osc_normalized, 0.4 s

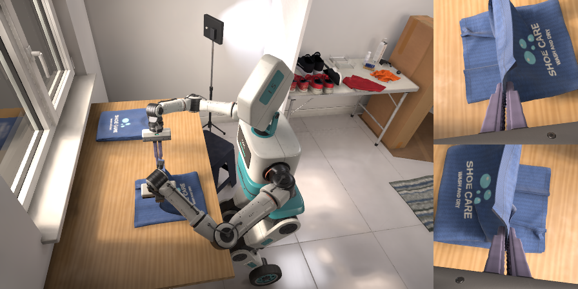R 526 -99 921, 2 38 -93, 100 0 2, 5. L 527 121 921, 2 -37 -93, -100 0 -2, 4. Base. Camera 475 895 1951, -16 -71 -68, -98 18 5

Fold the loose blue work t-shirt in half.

[0.209, -0.036, -0.251, -0.004, 0.084, 0.002, 1.00, 0.206, -0.033, -0.253, 0.001, 0.077, -0.007, 1.00, 0.000, 0.000, 0.000]
